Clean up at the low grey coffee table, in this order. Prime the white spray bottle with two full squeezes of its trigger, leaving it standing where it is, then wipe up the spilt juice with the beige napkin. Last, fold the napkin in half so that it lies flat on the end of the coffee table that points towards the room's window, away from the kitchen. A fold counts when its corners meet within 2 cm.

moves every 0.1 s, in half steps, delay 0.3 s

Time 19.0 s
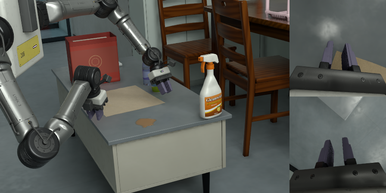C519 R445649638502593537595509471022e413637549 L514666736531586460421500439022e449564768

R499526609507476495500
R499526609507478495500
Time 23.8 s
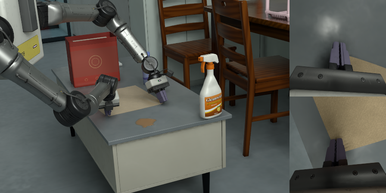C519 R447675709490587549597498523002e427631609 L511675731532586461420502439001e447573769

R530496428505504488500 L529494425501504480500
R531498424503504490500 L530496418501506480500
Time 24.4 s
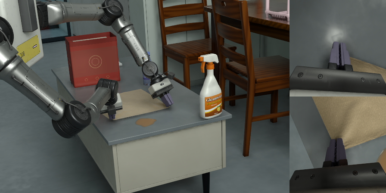C519 R454673690500585553597488519002e429634588 L519673711546579459420517443002e457571758

R464502459502502494500 L472500453502504488500e514498478
R470500477e475514471 L477500475e504500493
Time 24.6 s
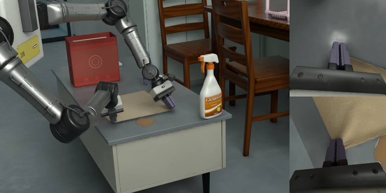C519 R454673683503584554597485518002e428635580 L520673704551576459420523444002e462570752

Le500502500
hold
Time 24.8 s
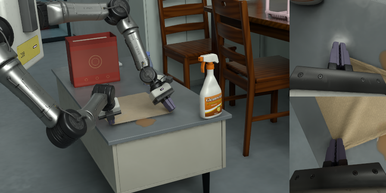C519 R451673678506584555597483517002e425636575 L517673698553574458421527445002e463570750

hold
hold
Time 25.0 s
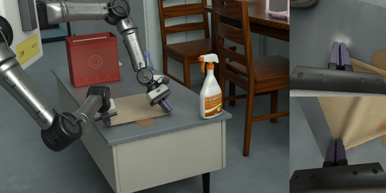C519 R449673677506583555597482516002e424638573 L515673697554574459420527446002e464570750

hold
hold
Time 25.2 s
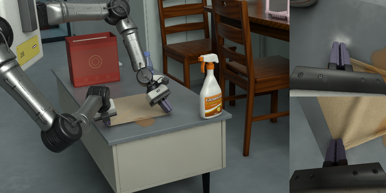C519 R449673678506583555597482516002e424638574 L516673697554574459421528446002e463570750

hold
R500500500
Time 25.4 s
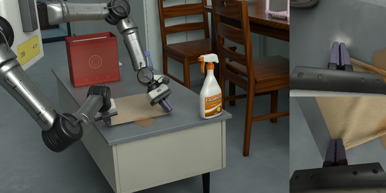C519 R449673677506583555597482517002e424638574 L516673697554574458420527446002e463570750

R498500499 L500500500500500497500
R486500483501500498500 L486500483500500494500
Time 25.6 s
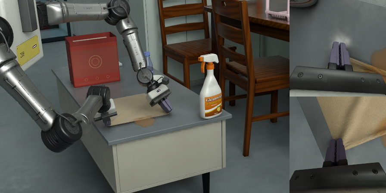C519 R449673677506583555597482517002e424638574 L516673697554574458420527446002e463570750

R472502468503502497500 L470500464501502490500e502508494
R484502466 L474500457501504490500e502510494
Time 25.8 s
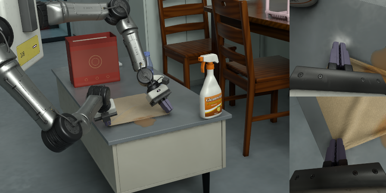C519 R449673677506583555597482517002e424638573 L516673697554573458421528446002e463570750

R512502473500502497500 L491502464501502493500e502514494
R544500488 L525502479e501520493
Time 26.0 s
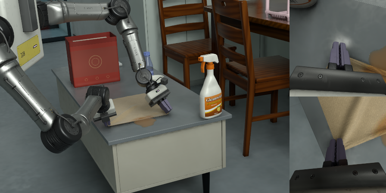C519 R446673674508583556597480516002e421638570 L512673693557571458421531447002e464570749

R565496497 L553498493e498524496
R567496499 L567498499e496526499
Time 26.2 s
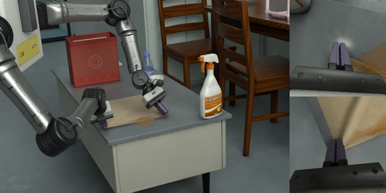C519 R448674671509583556597480515002e421638567 L512673689558570458422533447002e464572748

R553500493 L562500495e500528494
R521500478 L539500485e504516485
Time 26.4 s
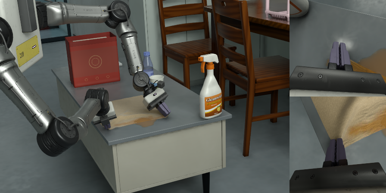C519 R453673671509583556597480515002e424636568 L517673688558570458422533447002e464574748

R492500467 L511500475
R470502459 L484500463
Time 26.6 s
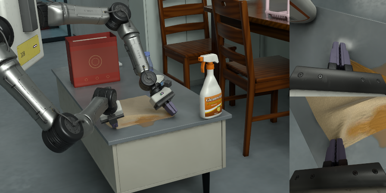C519 R460673670509583556597480515002e426635568 L525673688558570458422533447002e464577747

R459504455 L464502456e502508494
R460500458 L458500454e498516499
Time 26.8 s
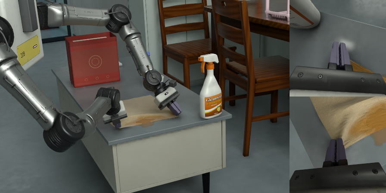C519 R459673668509583556597479515002e426634565 L526672686558570458422533447002e465577745

R470500461 L461502459e496516502
R499500473 L489500467e501514493
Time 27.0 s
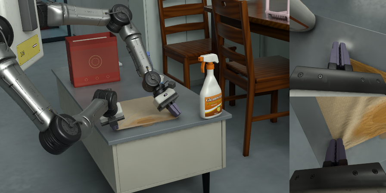C519 R456673663509583556597479515002e423635560 L522673681558570458422533447002e465578744

R531500482 L518500479
R556498493 L544498488
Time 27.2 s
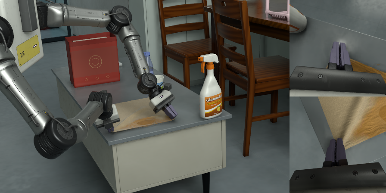C519 R452673659509583556597479515002e421635556 L518673677558570458422533447002e465579744

R566498496 L560496494
R558500494 L562498495
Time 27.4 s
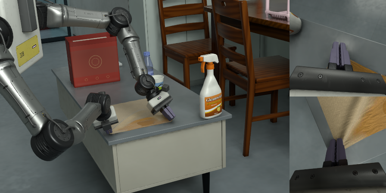C519 R454673657509583556597480515002e421634555 L519673674558570458422533447002e466581742

R540500487 L552500491
R508500475 L522502480
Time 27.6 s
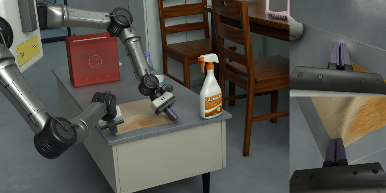C519 R461673656509583556597480515002e424632555 L525673674558570458422533447002e467581739

R481500463 L492502469
R461502456 L468502460
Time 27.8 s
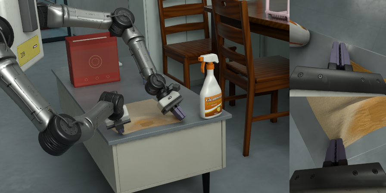C519 R466673655509583556597480515002e426631556 L531673673558570458422533447002e469581736

R454502453 L459500455
R464502459 L461500456
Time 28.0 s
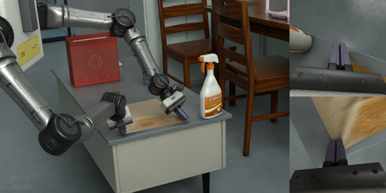C519 R464673652509583556597479515002e425631552 L531673670558570458422533447002e470581734

R483500467 L473500461
R515500479 L504500474
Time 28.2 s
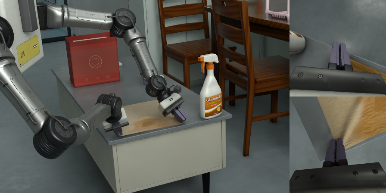C519 R460673647509583556597479515002e421631547 L526673665558570458422533447002e470581732

R544500488 L534500484
R563500493 L558498494
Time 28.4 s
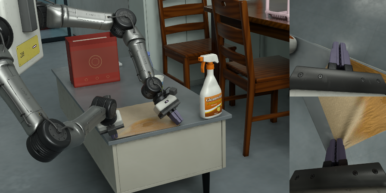C519 R457673643509583556597479515002e419630544 L523673661558570458422533447002e471581730

R566496496 L565496495
R560490491 L562494492500500497500
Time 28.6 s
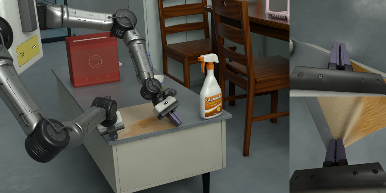C519 R461673642509583556597480515002e421629543 L526673659558570458422533447002e472581727

R548484483501500498500 L554488486
R533474470 L539478476503500497500
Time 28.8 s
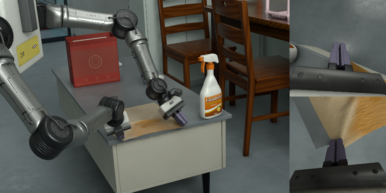C519 R468673641509583556597480515002e424628545 L532673659558570458422533447002e473581724

R522464461501500496500 L527464462502500494500
R519454456 L520454454502500494500
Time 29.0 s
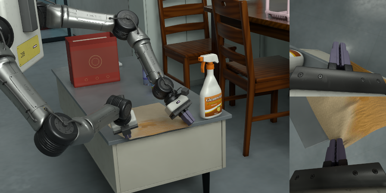C519 R474671640509582556597479515002e426626545 L539671657559569458422534447002e474581720

R516450456501500496500 L518450455502500494500e511464465
R513440463503500497500 L515438460504500493500e507460482
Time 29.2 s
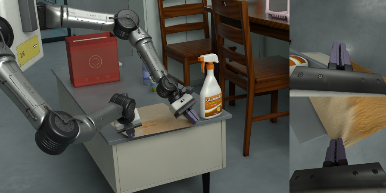C519 R476668636510582556596478515002e427623542 L541668654560569458423535448002e475578716

R512426471503500497500 L512426468503500490500e504456498
R509414477501500496500 L509414477503500490500e504452508
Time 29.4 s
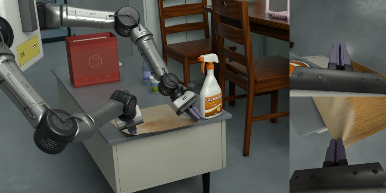C519 R478663632511582556596476515002e427620538 L543663649561568459423537448002e477574712

R510406479502500494500 L510410479504500493500e501454514
R508404478502500494500 L510406479504500493500e499458520
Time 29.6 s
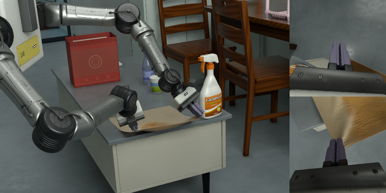C519 R479655628512581557596475515002e427617534 L544656646563566460425541448002e477570711

R507404480502498494500e507476482 L507404477503500490500e500452513
R504404485e518460481 L504402483502500491500e497448516
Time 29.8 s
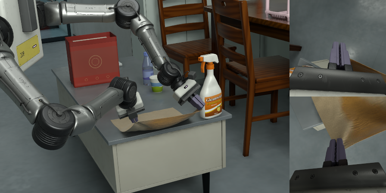C519 R480646626514580558595473514002e428613531 L545646644565565461426544449002e477565713

R501404496501500498500e526450485 L502400491e494438513
R502404501 L503402500501500498500e491430513
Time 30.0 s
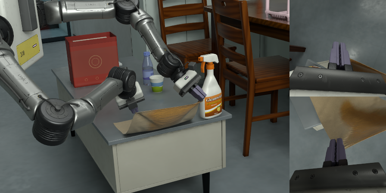C519 R481633623516579559594470515002e429610529 L546634641568563462428548450002e477560714

R500408503 L502404504e490440518
R499426504 L500424506e490454518
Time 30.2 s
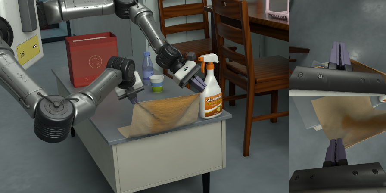C519 R481625623516579559594470514002e432604527 L546626640569562462428548449002e477554716

R497448503 L497448503
R497474503 L497474500
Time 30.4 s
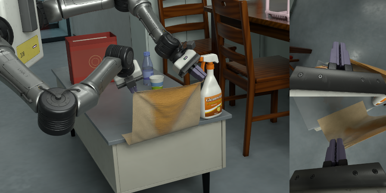C519 R481616623516579559594470514002e434600527 L546616641569562462429549450002e476547718

L500490500
hold
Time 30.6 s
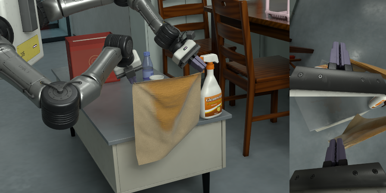C519 R481610624516579559594470514002e436597527 L546610641569562462429549450002e475543719

hold
hold
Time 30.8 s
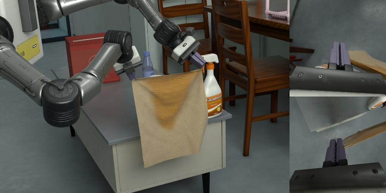C519 R481609624516579559594470514002e437596527 L546608641569562462429549450002e474542719

hold
hold
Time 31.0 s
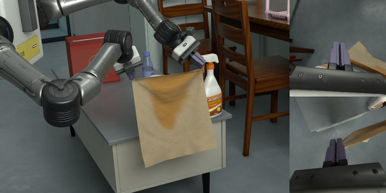C519 R481609624516579559594470514002e437596527 L546608641569562462429549450002e474542719

R500500497 L500500497
hold
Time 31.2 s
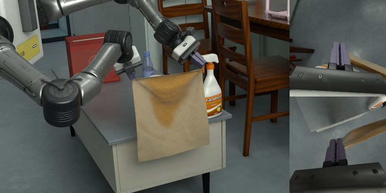C519 R481609624516579559594470514002e437596527 L546608641569562462429549450002e474542719

R501500498
hold
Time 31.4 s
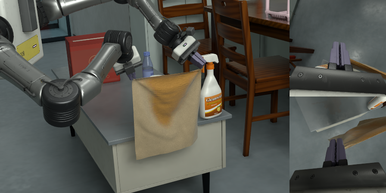C519 R481609624516579559594470514002e437596527 L546608641569562462429549450002e474542719

hold
hold
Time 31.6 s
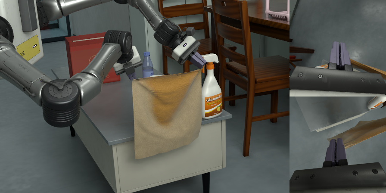C519 R481609623516579559594470514002e436596527 L546608641569562462429549450002e474542719

hold
hold
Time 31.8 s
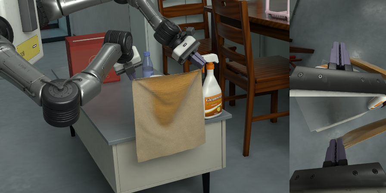C519 R481609623516579559594470514002e436596527 L546608641569562462429549450002e474542719

hold
hold
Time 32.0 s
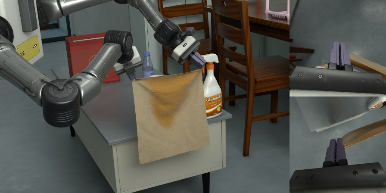C519 R481609623516579559594470514002e436596527 L546608641569562462429549450002e474542719

hold
hold
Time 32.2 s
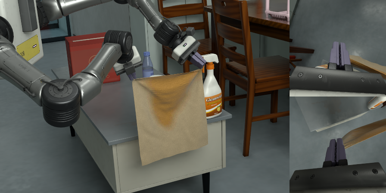C519 R481609623516579559594470514002e436596527 L546608641569562462429549450002e474542719

hold
hold
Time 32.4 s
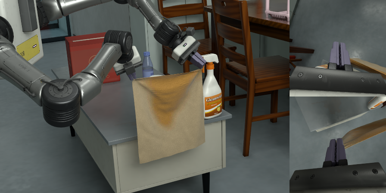C519 R481609623516579559594470514002e436596527 L546608641569562462429549450002e474542719

hold
hold
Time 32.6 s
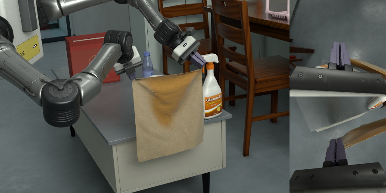C519 R481609623516579559594470514002e436596527 L546608641569562462429549450002e474542719

R495510512 L497510510
R491522523 L492522525
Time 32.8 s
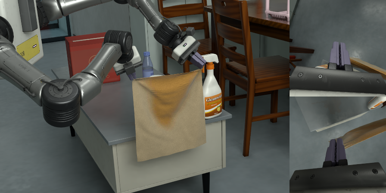C519 R481609623516579559594470514002e436596527 L546608641569562462429549450002e474542719

R482538543 L484538544
R478548557 L478548560
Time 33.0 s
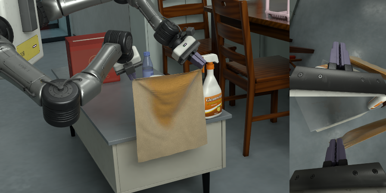C519 R481609624516579559594470514002e437597528 L546609641569562462429549450002e474543719

R474554567 L474556567
R472554570 L475556570
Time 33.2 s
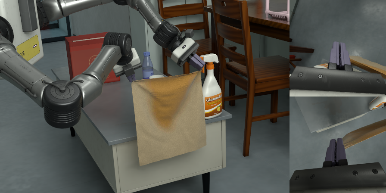C519 R479613628516579559594470514002e437599530 L544612645569562462429549450002e474545723

R472546573 L472548573
R471536578 L471536578
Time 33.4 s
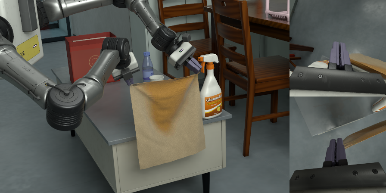C519 R476619635516579559594470514002e438603535 L542618652569562462429549450002e473550730

R469528583 L469526583
R466520587 L467522588
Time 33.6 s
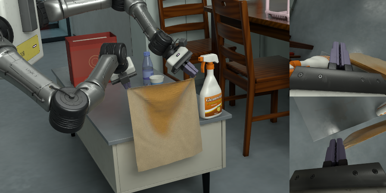C519 R473624642516579559594470514002e439607540 L539624660569562462429549450002e470554737

R467514585 L467516585
R467510582 L469512583
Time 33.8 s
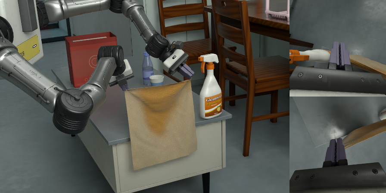C519 R470627651516579559594470514002e441611547 L536626668569562462429549450002e467556745

R467506582 L470506582
R469502583 L469502583
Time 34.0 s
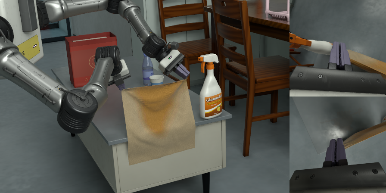C519 R467628660516579559594470514002e443613555 L532628677569562462429549450002e462557752

R467500585 L467500585
R467500585 L467500588
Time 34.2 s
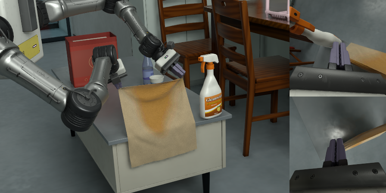C519 R463629668516579559594470514002e444615563 L529629686569562462429549450002e457557759

R467500585 L467500585
R466500584 L469500583
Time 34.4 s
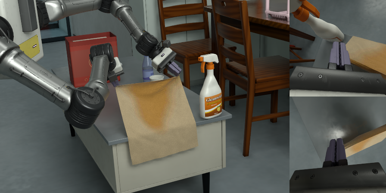C519 R460629677516579559594470514002e445616572 L525629694569562462429549450002e451557766

R468498581 L468500581
R469500576 L472500576
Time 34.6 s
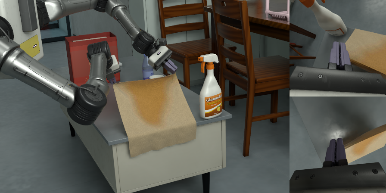C519 R457629686516579559594470514002e446616581 L522629703569562462429549450002e444556772

R478500560 L478502560
R484500541 L485500540
